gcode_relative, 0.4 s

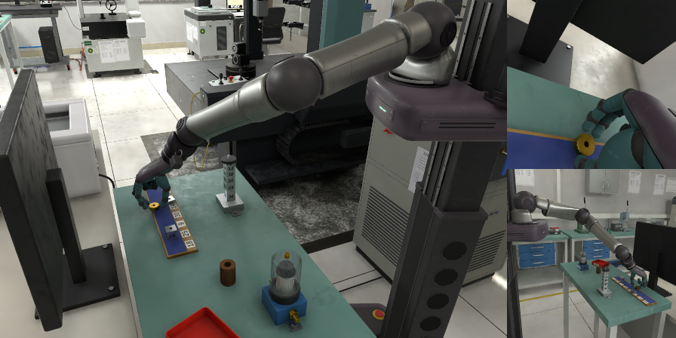R 694 -28 881, 0 -1 -100, 100 0 0, 29, tips 15 25 124, 24 69 126, 6 69 125, -10 40 66, -21 39 59. Base. Camera 455 854 1455, -3 -88 -47, -100 3 1

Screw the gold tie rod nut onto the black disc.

G91 G1 X0.2 Y-0.1 Z-2.3 A0.0 B0.0 C0.0 S17.5
M100 (thumb) 0.5 3.2 -0.8
M100 (index) 0.0 -2.1 0.1
M100 (middle) 0.0 -0.9 0.2
